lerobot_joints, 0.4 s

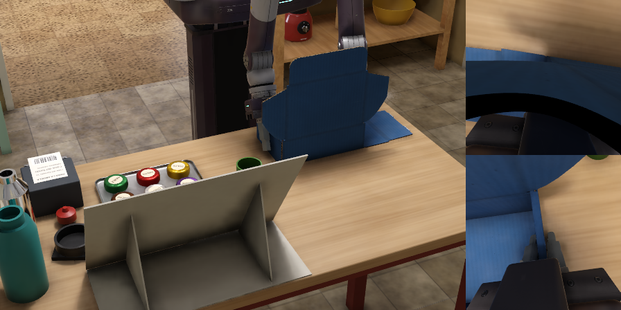R joints -17 66 9 113 20 -39 -4, 464 -114 28, 51 -6 -86, 1 -100 8, 17. L joints -10 41 56 62 -13 9 20, 483 120 25, 21 0 -98, -4 -100 0, 7. Torso joints 778. Base. Camera 1833 -750 963, -79 30 -54, 37 93 -2
{"right_j1.pos": -17.0, "right_j2.pos": 66.4, "right_j3.pos": 8.9, "right_j4.pos": 112.9, "right_j5.pos": 19.7, "right_j6.pos": -38.7, "right_j7.pos": -3.6, "right_grip.pos": 18, "left_j1.pos": -10.2, "left_j2.pos": 41.1, "left_j3.pos": 56.4, "left_j4.pos": 62.3, "left_j5.pos": -12.7, "left_j6.pos": 8.6, "left_j7.pos": 20.1, "left_grip.pos": 7, "t1.pos": 777.7, "forward.pos": 0.0, "left.pos": 0.0, "turn_left.pos": 0.0}

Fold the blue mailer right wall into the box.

{"right_j1.pos": -17.3, "right_j2.pos": 68.2, "right_j3.pos": 8.9, "right_j4.pos": 111.5, "right_j5.pos": 22.0, "right_j6.pos": -39.0, "right_j7.pos": -5.9, "right_grip.pos": 14, "left_j1.pos": -10.0, "left_j2.pos": 41.9, "left_j3.pos": 56.4, "left_j4.pos": 61.6, "left_j5.pos": -12.8, "left_j6.pos": 9.0, "left_j7.pos": 20.9, "left_grip.pos": 0, "t1.pos": 776.1, "forward.pos": 0.1, "left.pos": 0.2, "turn_left.pos": 0.0}
